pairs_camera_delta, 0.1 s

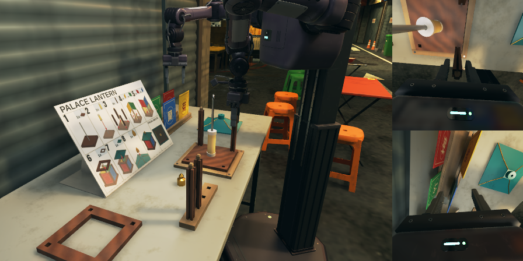R -98 -235 1289, -1 93 37, 100 -1 6, 62. L 147 -35 1030, -2 93 37, 36 -34 87, 34. Base. Camera 1295, 2 -93 -37

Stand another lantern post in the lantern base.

R: position x=+0 y=+0 z=+0 | L: position x=-1 y=-7 z=-3 rotation rx=+0.0 ry=-0.1 rz=+0.0 | base forward=+0 left=+0 turn_left=+0.0
